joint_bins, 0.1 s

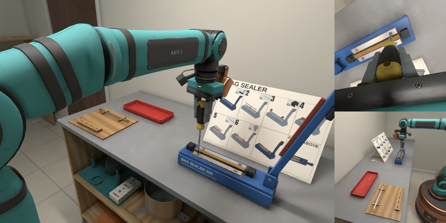R joints 19 -5 97 -1 89 11, 571 -174 219, -1 -1 -100, 50 87 -1, 31. Base. Camera -42 -281 518, 85 32 -42, 36 -93 2

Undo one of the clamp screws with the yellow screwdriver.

128 127 129 127 126 87 1 128 128 128
